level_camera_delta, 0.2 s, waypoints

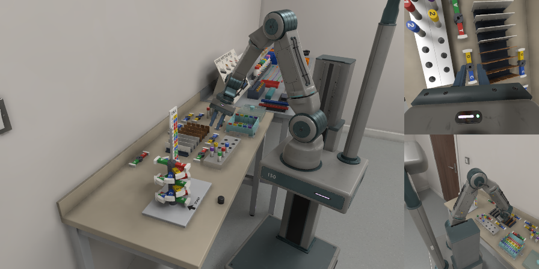R 71 604 1269, -37 91 -20, -85 -24 46, 25. Base. Camera 1491, 1 46 89, 100 -2 0

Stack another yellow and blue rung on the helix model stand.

R513523526502492501500 B500500500
